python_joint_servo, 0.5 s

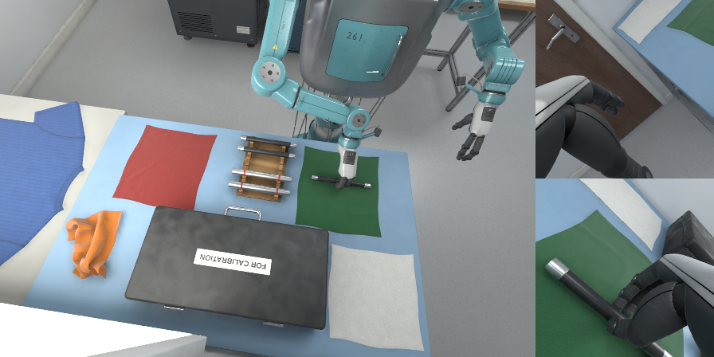R joints 64 12 -99 94 -159 79 -84, 448 4 870, 0 0 -100, 100 -2 0, 12, tips 15 34 124, 21 61 125, 4 61 125. L joints -27 42 23 144 38 -78 23, 310 349 980, -2 0 -100, -100 0 2, 96, tips 15 12 123, 21 -106 124, 4 -106 125. Torso joints 391. Base. Camera 905 -213 1683, -46 -3 -89, -14 99 3
right.servo_j([1.125, 0.214, -1.735, 1.633, -2.767, 1.377, -1.461])
right.gripper.move(0.012)
right.move_thumb(0.015, 0.034, 0.124)
right.move_index(0.021, 0.061, 0.125)
right.move_middle(0.004, 0.061, 0.125)
left.servo_j([-0.470, 0.738, 0.394, 2.511, 0.657, -1.362, 0.396])
left.gripper.move(0.096)
left.move_thumb(0.015, 0.012, 0.123)
left.move_index(0.021, -0.106, 0.124)
left.move_middle(0.004, -0.106, 0.125)
torso.move(0.391)
base.move(0.000, 0.000, 0.000)

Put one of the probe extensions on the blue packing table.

right.servo_j([1.124, 0.214, -1.737, 1.631, -2.767, 1.376, -1.461])
right.gripper.move(0.028)
right.move_thumb(0.015, 0.025, 0.124)
right.move_index(0.021, 0.070, 0.125)
right.move_middle(0.004, 0.068, 0.125)
